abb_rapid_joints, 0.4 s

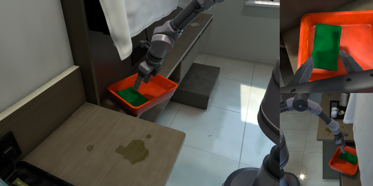R joints 83 65 73 -29 23 33, 82 -666 112, -8 -41 -91, -98 19 0, 67. Torso joints 192. Camera 842 -285 658, -73 -37 -57, -44 90 -2
MoveAbsJ [82.6,65.4,73.2,-28.9,22.5,33.1], vmax, fine, tool0;
g_MoveTo 67.0;
Set_torso [192.2];

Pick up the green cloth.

MoveAbsJ [82.8,70.9,66.8,-27.9,23.5,31.4], vmax, fine, tool0;
g_MoveTo 60.0;
